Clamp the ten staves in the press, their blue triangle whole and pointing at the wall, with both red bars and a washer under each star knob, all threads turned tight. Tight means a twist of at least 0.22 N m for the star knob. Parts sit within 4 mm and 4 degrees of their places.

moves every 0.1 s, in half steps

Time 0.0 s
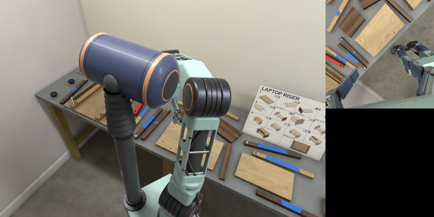C544 R507671422500600500549500413138e524578338

R500500500500500500460
R516506497500494500460
R543516493500482500460
R571524489500472500460
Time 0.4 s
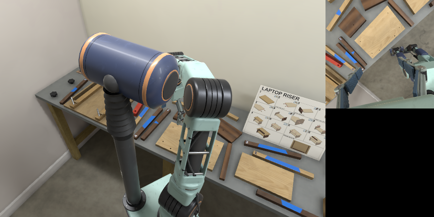C544 R513673421500600500556500417112e525577338

R591530485500464500460
R597534485500462500460
R599536485500460500460
R601536483500460500460
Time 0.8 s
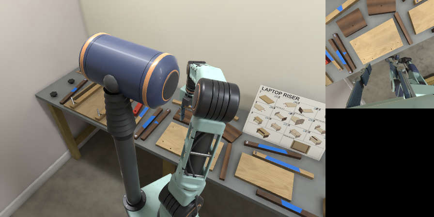C544 R535681418499600500578501437054e529578336

R601534483500460498471
R599536483500460498500
R597536485500460498500
R599534485500460498500
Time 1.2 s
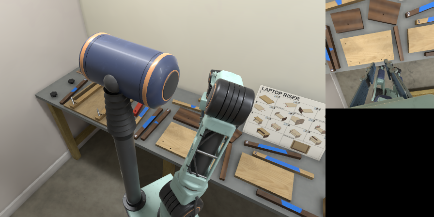C544 R557688414499600500593501463033e538580337

R599534483500460498500
R599536483500460500500e564524501
R599534485500460500500e568528499
R601534485500460498500e566530499
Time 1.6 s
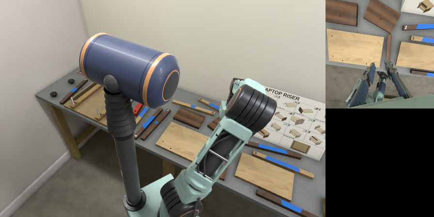C544 R579696411499600500600501493033e552585337

R599536485500460498500
R597536485500460498500
R599536483500460498500
R599534485500460498500
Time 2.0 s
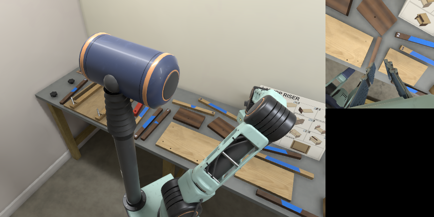C544 R601704408499600500597501523033e566593337

R599534485500460498500
R601536485500460498500
R601536483500460498500
R601536483500460500500
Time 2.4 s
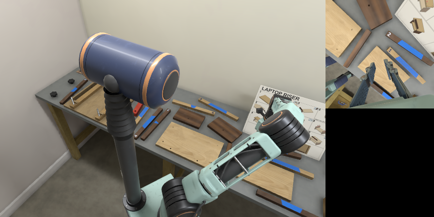C544 R623712404499600499586501552033e580605336

R599536485502460500500
R597536485502460498500
R599534485500460498500
R599534485500460498500
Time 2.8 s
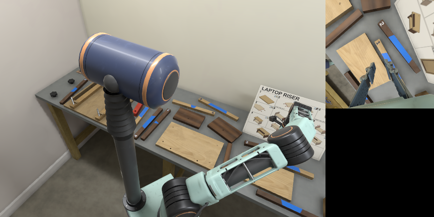C544 R645719401499600500566501575033e591620336

R601536487500460498500
R583538488500466496500
R553540494500478498500
R526530498500488498500
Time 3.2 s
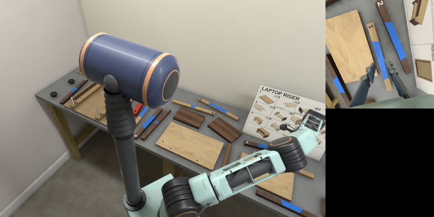C544 R660727399499600500550501587033e598637341

R510516501
hold
hold
hold
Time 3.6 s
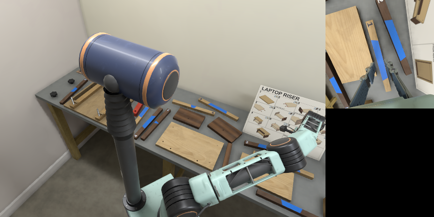C544 R661729399500600500548500588033e598638341

R500504500
R502518502
R504532504
R504536504
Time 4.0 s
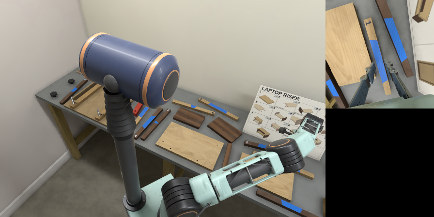C544 R661734399500600500548500588033e598641342

R502530502
R500526500
R500524500
R500516500
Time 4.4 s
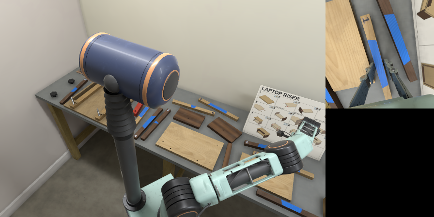C544 R661739399500600500548500588033e599644343

Re503506492
hold
R500500500500502500483
hold
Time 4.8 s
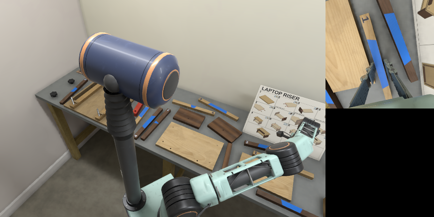C544 R661740399500600500549500587026e600645342

hold
hold
hold
hold
